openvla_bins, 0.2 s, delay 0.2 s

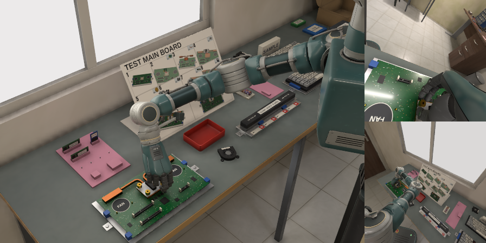R -60 182 1292, -3 72 69, 39 65 -66, 17, tips 15 31 124, 24 62 126, 6 63 125, -10 41 66, -21 39 59. Base. Camera 1802, 0 -78 -63

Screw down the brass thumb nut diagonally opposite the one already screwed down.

128 128 128 127 128 127 47 128 128 128 128 128 128 128 128 128 128 128 128 128 128 128 128 128 128
